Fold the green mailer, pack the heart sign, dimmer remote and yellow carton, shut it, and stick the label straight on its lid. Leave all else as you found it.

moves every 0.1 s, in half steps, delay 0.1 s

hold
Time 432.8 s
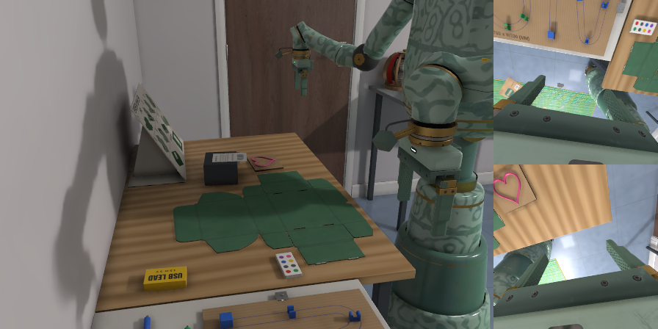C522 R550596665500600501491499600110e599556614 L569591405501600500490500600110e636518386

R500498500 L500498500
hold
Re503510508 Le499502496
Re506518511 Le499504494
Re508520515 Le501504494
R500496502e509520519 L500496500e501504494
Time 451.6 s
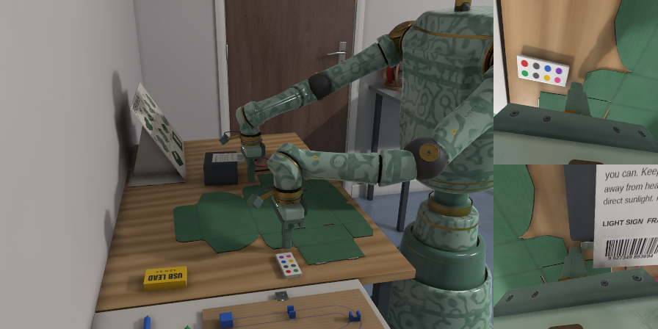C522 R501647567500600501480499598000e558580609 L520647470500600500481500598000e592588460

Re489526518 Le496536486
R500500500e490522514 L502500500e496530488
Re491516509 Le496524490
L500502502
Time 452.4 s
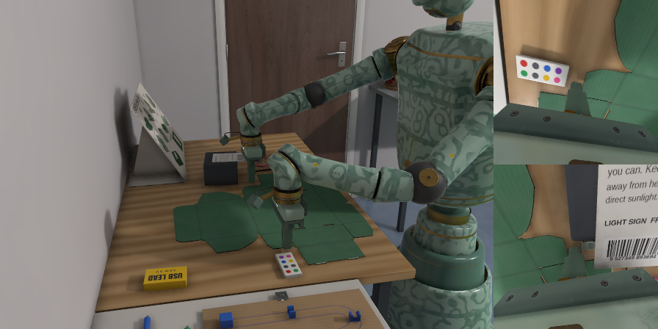C522 R501648567500600501480499598000e555588615 L520648470500600500481500598000e590599455

hold
hold
R500504498 L500506498500502500500
R499508496500498498500 L499510496
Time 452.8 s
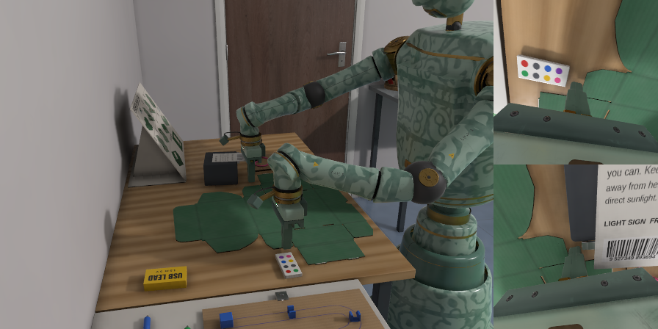C522 R501648567500600501480499598000e555587615 L520647470500600500481500598000e590599455

R501506496 L500506498500502500500
L500502500
hold
hold
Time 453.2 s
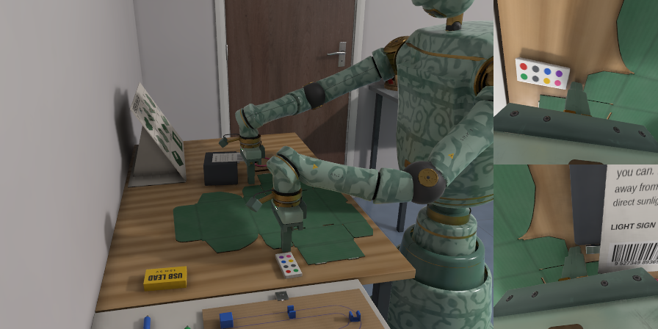C522 R500649566501600500479500598000e555588613 L519649470500600500482500598000e590599456

R500500500
R500502500 L500502500
R500502500
R502502500 L502502500
R502504500 L502502500
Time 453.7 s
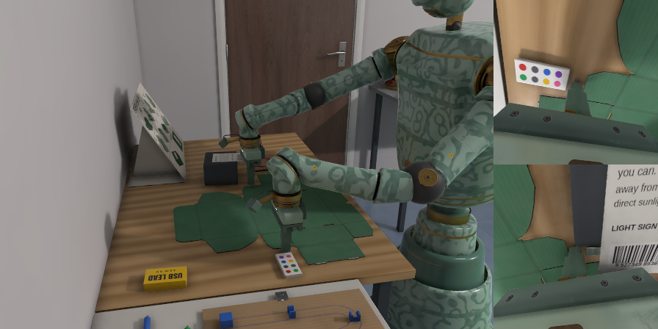C522 R500649566501600500479500598000e555588613 L519649470500600500482500598000e590599456

L502504500
R500502502
R500502502 L500504500
R502502500
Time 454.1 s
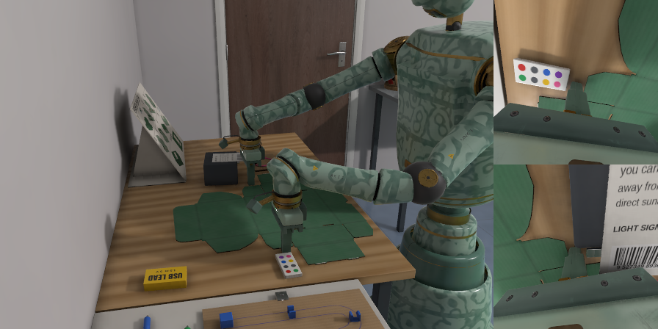C522 R500650566501600500479500598000e555588613 L519650470500600500482500598000e590599456

hold
hold
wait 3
L502490502
L500476502
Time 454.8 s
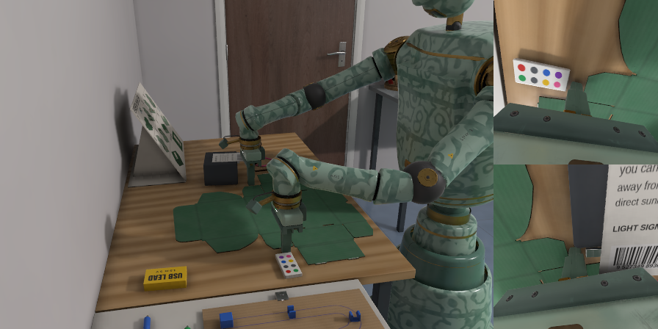C522 R500650566500600501479500598000e555588613 L520650470500600500482500598000e590599456

L498462510
L497460521
L498494514
L500532502
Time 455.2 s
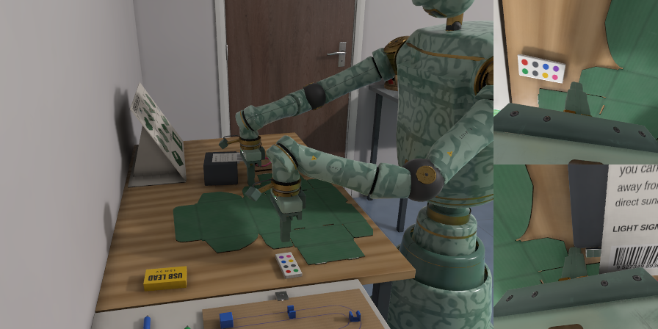C522 R500650566500600500479500598000e555588613 L519643473500600500482500598000e589597456

L502532490
L503516483
R501502496 L503510491
R503502493 L501512504
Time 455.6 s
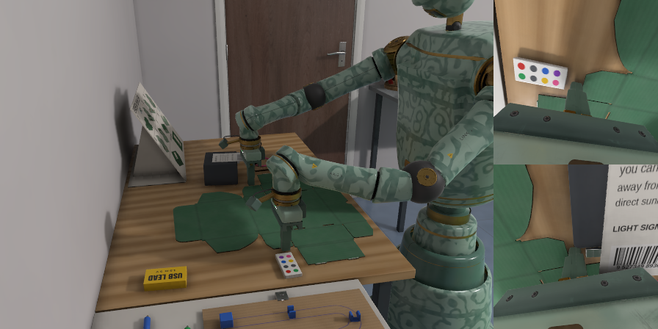C522 R500650566500600501479500598000e555588613 L519649470500600500482500598000e590599456

R504502487498500500500 L498508510
R504500485 L498500512
R502494490 L500492510
R503484491 L499484506
